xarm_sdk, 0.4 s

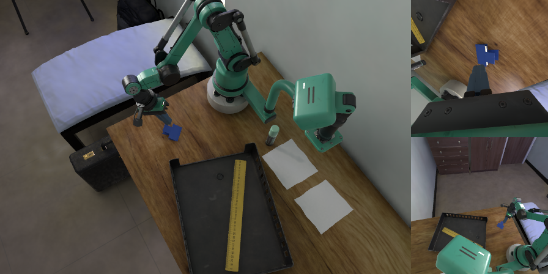R 231 14 66, -31 29 -91, 68 -60 -42, 0. Camera 371 471 938, -22 -37 -91, -86 51 0
arm.set_servo_cartesian([231.1, 13.6, 66.2, -154.9, -0.2, 48.1])
arm.set_gripper_position(0)

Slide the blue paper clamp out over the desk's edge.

arm.set_servo_cartesian([231.9, 15.2, 38.5, -154.9, -0.2, 48.1])
arm.set_gripper_position(4)
